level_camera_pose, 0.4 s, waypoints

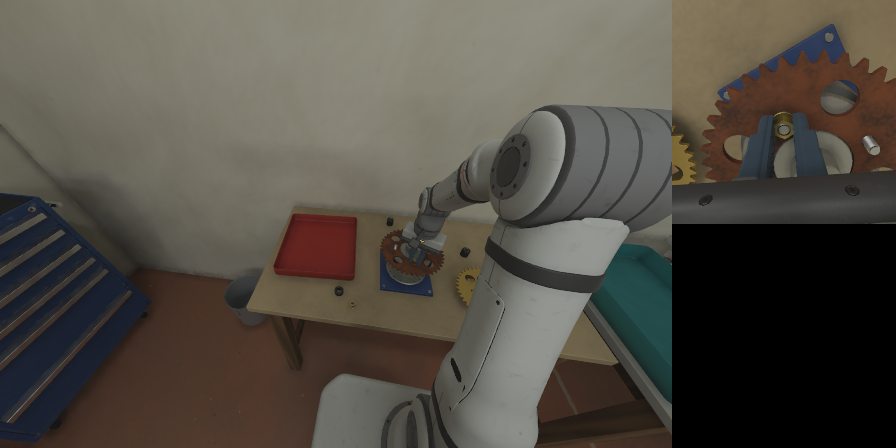R 249 557 451, 0 100 0, -84 0 55, 14. Base. Head 10 42. Camera 703, 0 67 74, 100 0 0
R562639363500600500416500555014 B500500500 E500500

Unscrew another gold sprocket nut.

R562639363500600500407500536029 E499500
